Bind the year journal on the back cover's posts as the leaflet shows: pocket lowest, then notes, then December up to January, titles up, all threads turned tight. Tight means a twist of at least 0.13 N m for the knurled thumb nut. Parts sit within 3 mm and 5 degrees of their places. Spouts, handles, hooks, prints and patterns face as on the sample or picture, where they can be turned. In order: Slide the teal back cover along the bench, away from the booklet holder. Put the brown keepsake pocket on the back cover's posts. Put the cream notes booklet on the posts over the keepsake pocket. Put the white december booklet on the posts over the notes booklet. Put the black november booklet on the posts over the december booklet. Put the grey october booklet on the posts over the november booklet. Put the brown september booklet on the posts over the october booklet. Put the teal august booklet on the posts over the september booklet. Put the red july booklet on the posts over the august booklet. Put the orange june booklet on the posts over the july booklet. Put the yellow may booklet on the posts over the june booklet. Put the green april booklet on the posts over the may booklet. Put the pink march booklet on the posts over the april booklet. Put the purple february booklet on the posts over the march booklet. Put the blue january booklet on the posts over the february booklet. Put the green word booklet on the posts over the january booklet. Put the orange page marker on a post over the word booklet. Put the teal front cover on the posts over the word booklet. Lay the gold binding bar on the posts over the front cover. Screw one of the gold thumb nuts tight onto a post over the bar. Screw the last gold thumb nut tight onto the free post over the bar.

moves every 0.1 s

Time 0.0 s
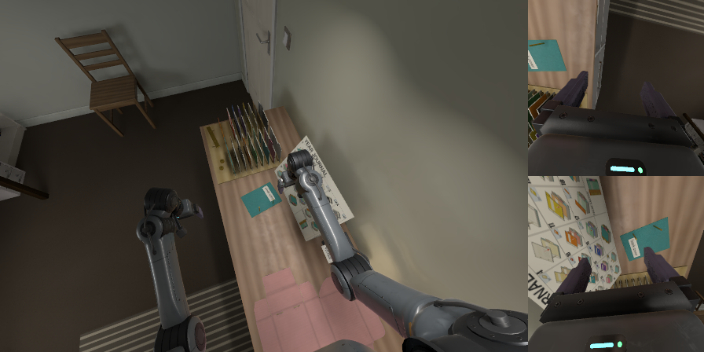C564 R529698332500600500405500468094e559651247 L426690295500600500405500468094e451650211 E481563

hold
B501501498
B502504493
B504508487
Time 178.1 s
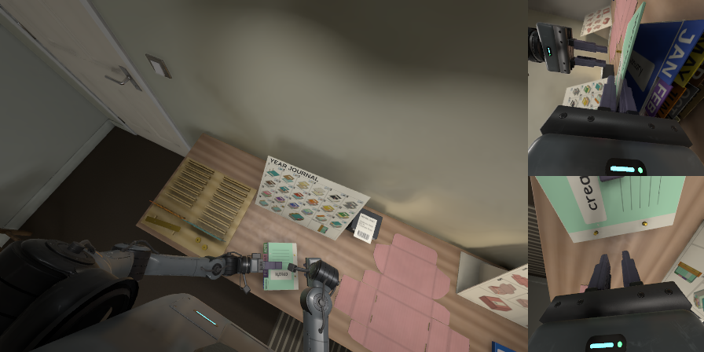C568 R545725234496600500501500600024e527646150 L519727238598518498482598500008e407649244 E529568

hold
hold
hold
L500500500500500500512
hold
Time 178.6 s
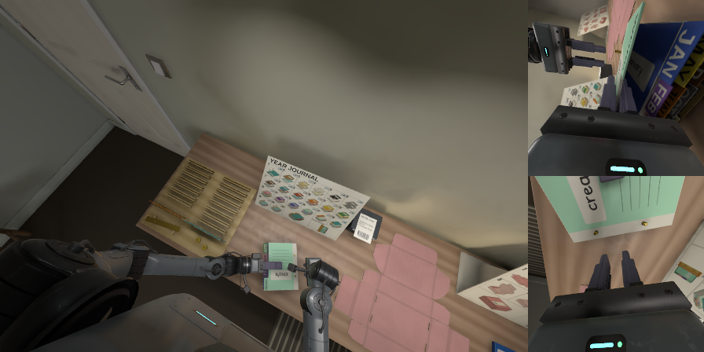C568 R545725234496600500501500600024e527646150 L519728238598519498481598500008e406648244 E529568

hold
hold
L499500500
L495500500e498499504
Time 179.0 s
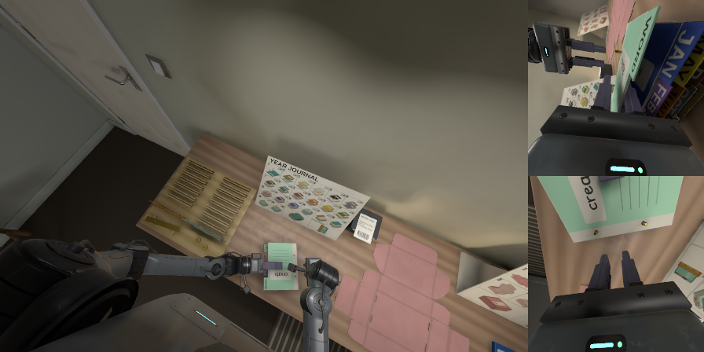C568 R545725234496600500501500600024e527646150 L518728238598519498481598500020e406648244 E529568

L489500500
L479500501
L470499501
L464497502501501500500
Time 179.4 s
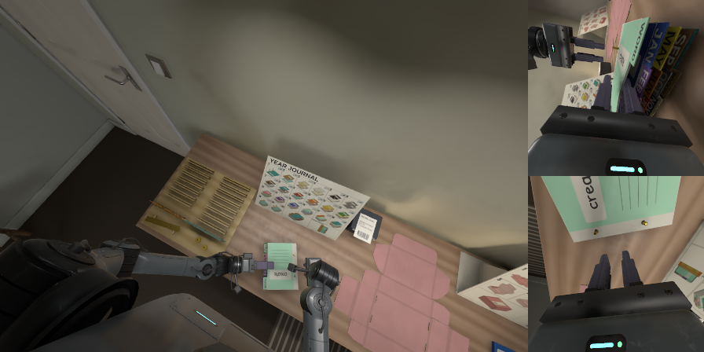C568 R545725234496600500501500600024e527646150 L508727239598520498480598501020e400646245 E529568

L463492503503501499500
L469481507506501499500
L476469511509501499500
L483459517512503499500
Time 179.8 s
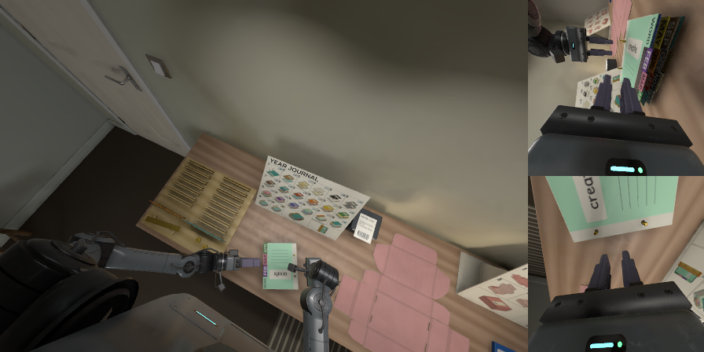C568 R545725234496600500501500600024e527646150 L495717242598519498481598512020e386638249 E529568

L486454519514505500500e469470530
L481459520513508503500e470464536
L472468521510511506500e472458539
L460479521508516510500
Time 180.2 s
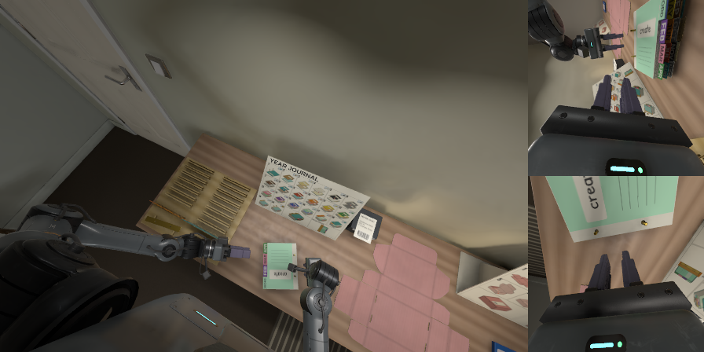C568 R545725234496600500501500600024e527646150 L485700251596527488478592532020e373622265 E529568

L452488521507519513500
L447494522507521515500
L444496522507521516500
L443496523509522516500
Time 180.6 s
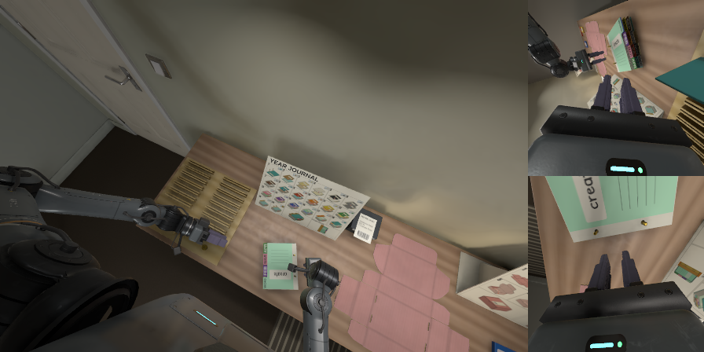C568 R545725234496600500501500600024e527646150 L461697261579551465470581550020e365599279 E529568

L442496523510522515500
L442496524510522514500
L442496525511523513500
L442495527513523512500
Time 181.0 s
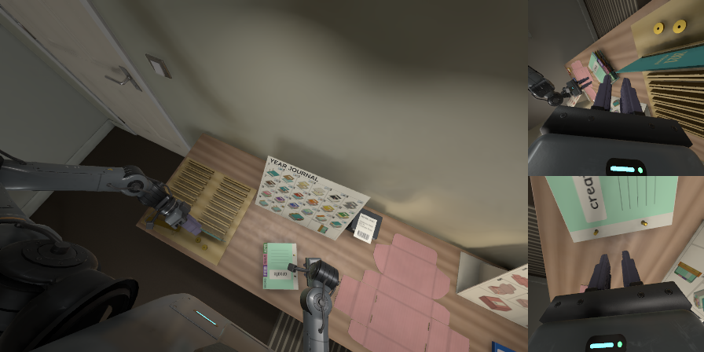C568 R545725234496600500501500600024e527646150 L435695272552572453476565573020e362583283 E529568

L442495527514523512500
L442495527514523511500
L443496528515523509500
L445498528518523507500
